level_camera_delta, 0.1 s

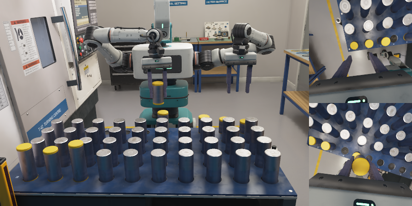R 0 393 1207, 2 99 -17, -99 0 -11, 50. L 357 387 1213, 0 100 0, -100 0 8, 70. Camera 579, -1 34 94, 100 4 0

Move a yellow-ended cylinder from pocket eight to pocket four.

R547495497500496499486 L500500501500500500500
